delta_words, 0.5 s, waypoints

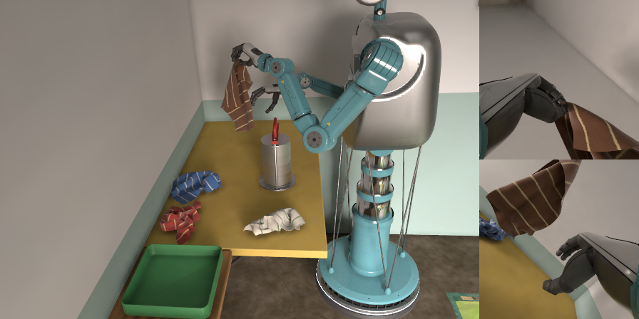R 42 663 1666, -57 82 -3, -82 -57 -4, 60, tips 15 9 124, 21 84 125, 4 84 125. L -40 408 1513, -64 50 58, 37 86 -34, 0, tips 16 -42 122, 21 -56 124, 4 -57 124. Base. Camera 865, -4 48 87, 100 8 0

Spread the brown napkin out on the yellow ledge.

Rt500500500i500500500m500501500 L tipaway 0 open 1t500495499i500505498m500502499 B462456476
